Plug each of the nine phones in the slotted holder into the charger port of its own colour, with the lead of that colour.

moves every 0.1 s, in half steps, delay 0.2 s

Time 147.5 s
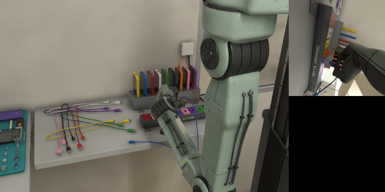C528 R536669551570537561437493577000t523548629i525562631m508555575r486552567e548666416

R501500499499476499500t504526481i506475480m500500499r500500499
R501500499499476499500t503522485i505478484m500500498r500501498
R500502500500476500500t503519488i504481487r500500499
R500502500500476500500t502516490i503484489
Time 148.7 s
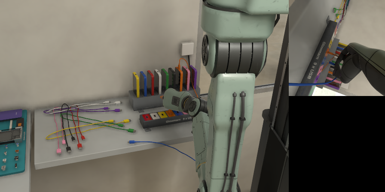C528 R534669551526536589405495530000t523548630i525563632m508554575r486552567e548665409

R500500503499462499500t504526481i505475480
R500500503499454499500t505529478i507473477
R503500503497456500500t505530477i507472476
R502500504497468500500
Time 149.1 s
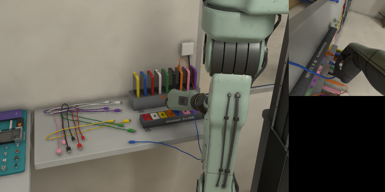C528 R533669552502536593400496503000t523548629i525562631m508554575r486552568e548666418

R500500503499482499500
R500500500499492499500t505529478i507473477
R499500499t504525482i506476481m500501499r500501498
Rt503522486i505479485m500501498r500501497
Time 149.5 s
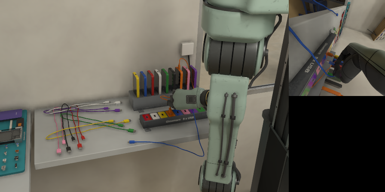C528 R532669552479537591402496478000t523549629i525562631m508554575r486551568e551665429

Rt503518489i504483488
Rt502515491i503485490r500501500
Rm500500501r500500501
hold
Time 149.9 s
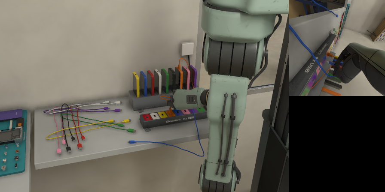C528 R532669552478537590403497477000t522548630i525562632m508555573r486552565e552665429

Rm500500502r500499501
hold
R500500500500502500500
R500500500500510500500
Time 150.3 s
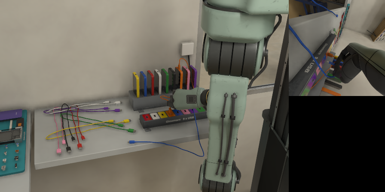C528 R532669552478537590403497477000t523548630i526562632m508555574r486552566e552665429

R499500499500520500500m500499500
R497500497499538499500
R496500499500550497500t502518489i503483488
R497498497501548499500t503521486i504480485r500500501
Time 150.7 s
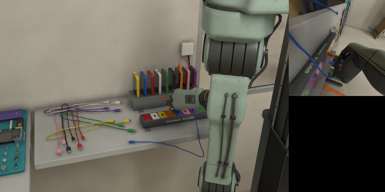C528 R532669552485538591401496485000t523548630i526562632m508555575r486552567e550665426

R499498499501538499500t504524483i505477482
R500500500501534499500t505527481i506475480
R499500501501532499500t505529478i507473477
R497498500501528499500t505530477i507472476
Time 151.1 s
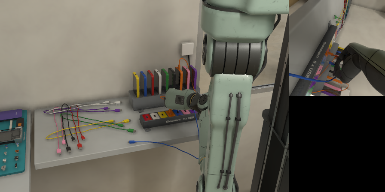C528 R533669552517538591402498519000t523548630i525562632m508554575r486552567e548666414

R497498500501524499500
R500500500500514500500t505528479i507474478
R500500500t504525482i506476481m500501500r500501499
Rt503521486i505480485m500501498r500501498
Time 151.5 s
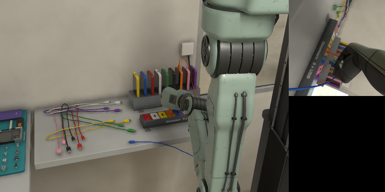C528 R534669552537537585408499540000t523549630i525562631m508554575r486552568e548665411

Rt503517489i504483488
Rt502515491i503485490m500500499
Rt502516490m500500501
Rr500500501
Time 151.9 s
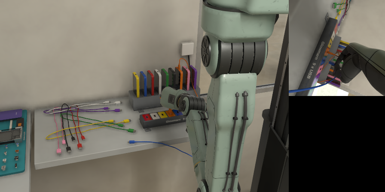C528 R534669552538538584409499542000t522548630i525562632m508555574r486553566e548665411

hold
Rm500499501
Rr500499501
R500502500501496499500
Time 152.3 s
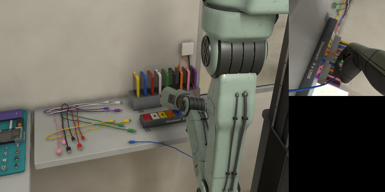C528 R534669552538538584409499542000t523548630i526562632m508555575r486553567e548665411

R500506497506488500500
R501510496508480500500
R502512494510478498500t502519488i503482487
R502510494510482498500t502517489i503483488
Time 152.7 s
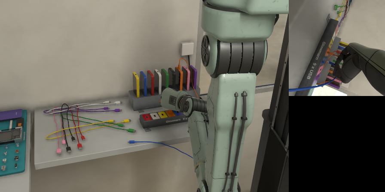C528 R534669552533535588407498536000t523548630i526562632m508554575r486552567e548665410

R501510496t503520487i504481486
R501510499t504523484i505478483
R499512499t504526482i505476481
R500510497t505528479i507474478
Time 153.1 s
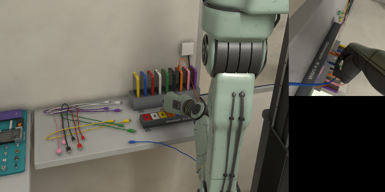C528 R534671552524530592404497526000t522548630i525562632m508554575r486552567e547665408

R498510496t505530477i507472476
R500514494
R500518494499498499500
R500522494
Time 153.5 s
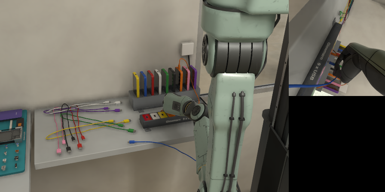C528 R533672552524530592404497527000t522549630i525563631m508554575r486552567e548665408

R498524496
R497526495i507471475
hold
hold
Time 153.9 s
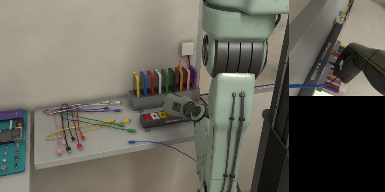C528 R534672552524529593404496526000t522549630i525563632m508554575r486552567e547665408

hold
R500510497499500499500
R500494500
R499486501497500500500
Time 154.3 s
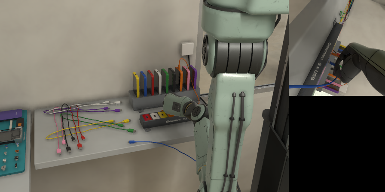C528 R534672552524529592404496526000t522549630i525563632m508554575r486552567e547665408

R499484501494500500500
R500486503490500502500
R502490504489502503500t505527480i506474479m500501500r500501499
R501496501493502502500t504523483i505477482m500501498r500501498
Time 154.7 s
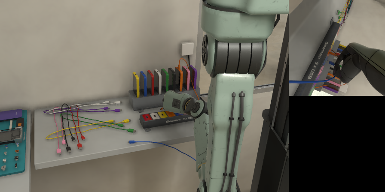C528 R533670552524533591404497527000t523549630i525562631m508554575r486552567e548666409

R500498500497500500500t503520487i504480486m500501497
Rt502516490i503484489m500501498
Rm500500501
Rt502516490r500500501
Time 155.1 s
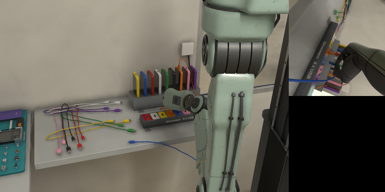C528 R534669552524537589404497527000t523549630i525562632m508555573r486552566e548666412

Rm500499502
hold
hold
R500508500509494502500
R501514499517490505500
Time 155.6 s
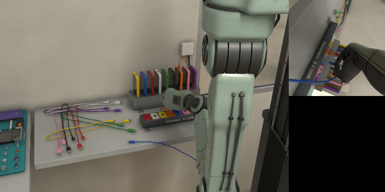C528 R534669552525537589404497527000t523548630i526562632m508554575r486552566e548666412

R501514499513494503500t502517489i503483488m500500501r500499501
R501510499t502516490i503484489
R499510499t503519488i504482487
R500510500t503517489i504483488
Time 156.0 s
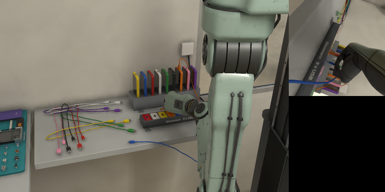C528 R534671552520530593403493523000t523548630i526562632m508554575r486552567e547665409

R500510497t503520486i504480485
R500512497t504523484i505478483
Rt505526481i506476480
Rt505528479i506473478
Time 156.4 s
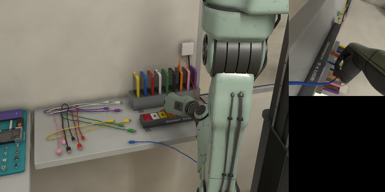C528 R534672552520530593403493523000t522548630i525562632m508554576r486551567e547665409

Rt506530476i507471475
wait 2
R498512496
R498514496
R499514499
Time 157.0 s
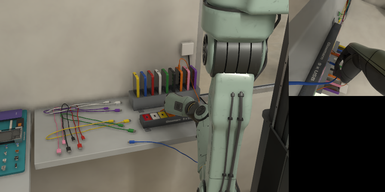C528 R534672552520530593403493523000t522549630i525562632m508554576r486551567e547665409

hold
hold
hold
hold
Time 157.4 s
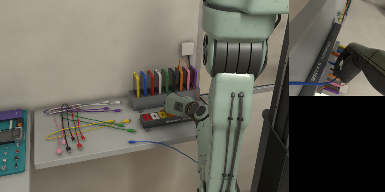C528 R534672552520530593403493523000t522549630i525562632m508554576r486551567e547665409

R499502499
R500492500
R501488501497500500500
R501484501496500502500
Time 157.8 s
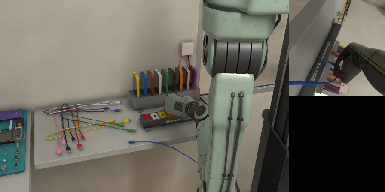C528 R534672552520530593403493523000t522549630i525562632m508554576r486551567e547665409

R499486501492500500500t505527480i506474479m500500499r500501499
R500490503489500501500t504524483i505477482m500501497r500501498
R500496503493500502500t503520487i504481486r500501497
R501498501t502516490i503484489r500501499
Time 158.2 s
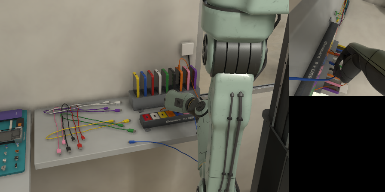C528 R534670552519534592403493523000t523549630i525562632m508554576r486552567e547666411

Rm500500501
Rm500499502r500500501
hold
Rr500499501
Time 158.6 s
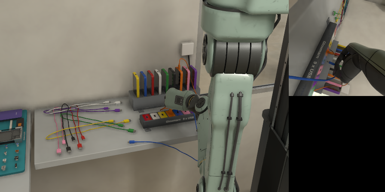C528 R534669553519537591403493523000t523548630i526562632m508555573r486553566e547666412

R500502500
R499508499508502500500
R498512496516504501500m500500501
R500512494513504501500t502517489i503483488
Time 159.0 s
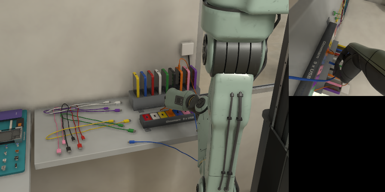C528 R534669553519536591403493523000t523548630i526562632m508554575r486552567e547666412

R500510497t502516490i503484489
R500508500
R500508500
R500510497
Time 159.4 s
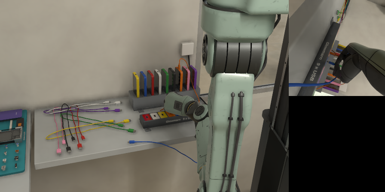C528 R534671552521530593404491525000t522548630i525562632m508554576r486552567e547665408

R498512496t503518489i504483488
R498516496t503520486i504480485
R498518496t504523484i505478483
R500522497t505526481i506476480
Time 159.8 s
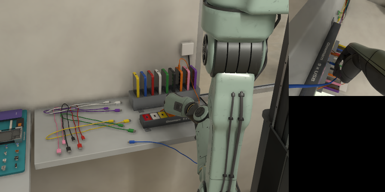C528 R534672552521529593404491525000t522548630i525562632m508554576r486552567e547665408

R498526496r500500501
R497522497t504524483i505477482m500500501
Rt504521486i505480485m500499502r500499502
Rt503518488i504482487m500499503r500499502
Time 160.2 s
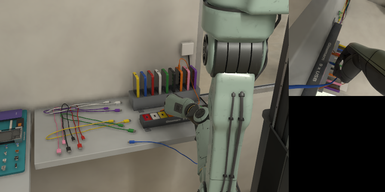C528 R534673552522529593404490525000t522549630i525563632m508554576r486552567e547665407

Rt502516490i503484489m500499503r500499503
Rt502513492i503487491m500500503r500499503
Rt501510494i502489493m500500503r500499503
Rt501507496i502492495m500500503r500499503
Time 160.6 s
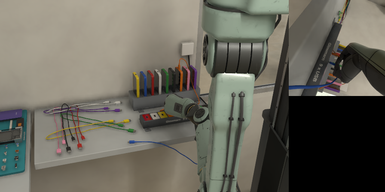C528 R534673552522529593404490525000t522548630i525563632m508553579r487551570e547665407

Rt501505497i501493496m500499503r500499503
Rm500499503r500499503
Rm500500503
Rr500500502
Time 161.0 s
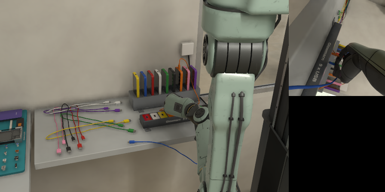C528 R534673552521529593404490525000t522548630i526563632m508552583r487549574e547665408

hold
Rm500500501
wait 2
R497518497
R496520496
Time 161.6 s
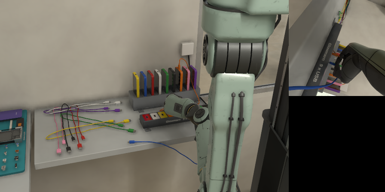C528 R534674552521529593404490525000t522548630i526563632m508553586r487549576e547665407

Rt501507496i501492495
R497522497
Rt501508496i501491495m500500499r500500499
Rt502509495
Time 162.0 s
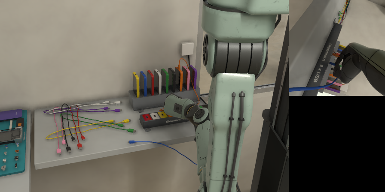C528 R534674552521529593404490525000t521548630i525563632m508553586r487549576e547665407

Ri502490494
Rt502510495i502489494m500500499
Rt502510494i502489493
Rt502511494i502488493r500500499
hold
R499510499499500499500t501506495i501493495m500500501r500500501
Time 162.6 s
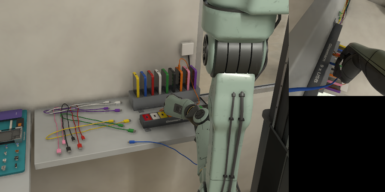C528 R534674552521529593404490525000t521548630i525563632m508553584r487549575e547665407

R500510497499500499500t499497498i496503498m500500504r500500503
R500508497t498492499i495510499m500500505r500499505
R500500497t500491500i497512500
R500496497i498511500
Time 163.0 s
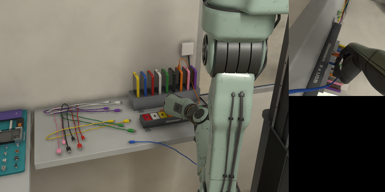C528 R534674552522530593404489526000t522547628i526564630m508552586r487549577e547665407

R498494496i498507500
R497488489t500499500
R495482479i499500500
R491474471497504503500i500498500
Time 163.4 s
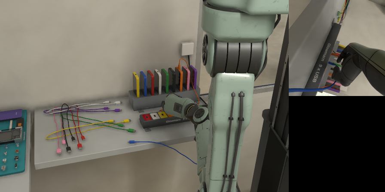C528 R534673551522530593404490526007t522539629i523577630m508553589r487548579e547665407

R487466464493506507500i500497500
R481462464491510510500
R480460466488512513500
R478460470487514515500
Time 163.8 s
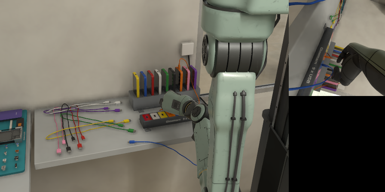C528 R531666544524534591405487529006t522538629i524575630m508553589r487548579e547665401

R479466473485516516500
R477470477486516519500
R476472479484518521500
R472474478481520521500
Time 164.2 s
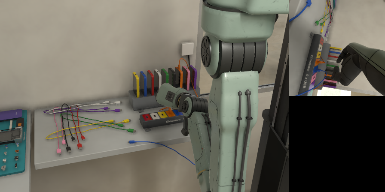C528 R527659537529546584411480542006t522539629i524575630m508553589r487548579e550664398

R469478475479522524500
R467480474477522525500
R460484470476526527500
R451490465474530533500
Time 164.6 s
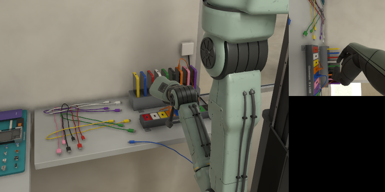C528 R520654531532563571423473558006t522539629i524575630m508553589r487548580e552665403

R445500459471532536500
R444510458467534537500
R447522461465534539500
R451536465465534539500
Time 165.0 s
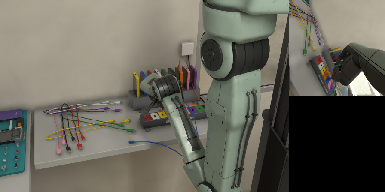C528 R509654522527583549447471579006t522539629i524575630m508553589r487548580e550666412

R458550468465536539500
R467562474467534537500
R475568480469530534500
R482568484475526528500
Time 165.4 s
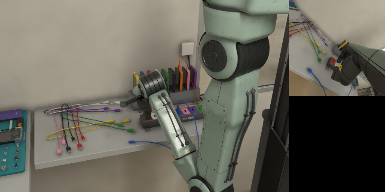C528 R498663513509598520479482596006t522539629i524575630m508553589r487548580e545666419

R487560488480520522500
R491548492485514516500
R494534495494508510500
R497522497498504506500
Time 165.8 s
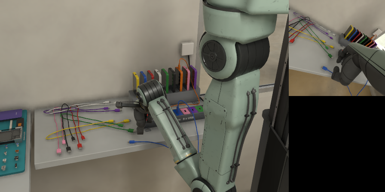C528 R494678509491600502499498600006t522539629i524575630m508553589r487548580e546666418

R500514497
hold
hold
hold
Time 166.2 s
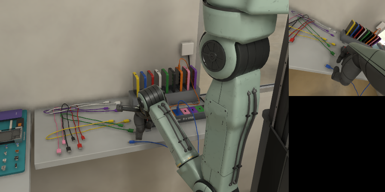C528 R493682508488599500502500600006t522539629i524575630m508553589r487548580e548666415

R500514500500504500500
R499528499500506500500
R496538499500508500500
R496540499501508499500
R499532499
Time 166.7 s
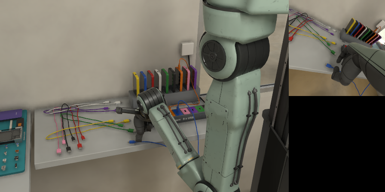C528 R493685508488599500504500600006t522539629i524575630m508553589r487548580e549666414

R499518499
R499508499
Rt500499500i500499500
Rt501502499i501496499m500500498r500501498
